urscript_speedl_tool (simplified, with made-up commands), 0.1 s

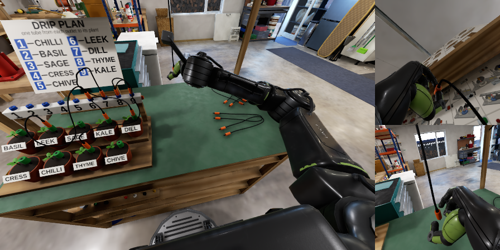R -57 229 498, -61 62 49, 45 -24 86, 20, tips 17 22 107, 17 71 107, 7 44 74, -10 40 66, -22 39 60. L -129 -239 547, -20 1 98, -1 100 -1, 3, tips 18 -33 107, 18 -57 108, 7 -45 62, -10 -43 56, -22 -42 51. Base. Camera 491, 0 74 67, 100 0 0

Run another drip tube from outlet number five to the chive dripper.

right: speedl(in_tool([-0.002, 0.001, -0.003, 0.00, 0.00, 0.00]), a=5)
right: rq_move(201)
right: set_thumb([0.000, 0.000, 0.000])
right: set_index([0.000, 0.000, 0.000])
right: set_middle([0.000, 0.000, 0.000])
right: set_ring([0.000, 0.000, 0.000])
right: set_little([0.000, 0.000, 0.000])
left: speedl(in_tool([0.000, 0.000, 0.000, 0.00, 0.00, 0.00]), a=5)
left: rq_move(255)
left: set_thumb([0.000, 0.000, 0.000])
left: set_index([0.000, 0.000, 0.000])
left: set_middle([0.000, 0.000, 0.000])
left: set_ring([0.000, 0.000, 0.000])
left: set_little([0.000, 0.000, 0.000])
set_base([0.000, 0.000, 0.00])
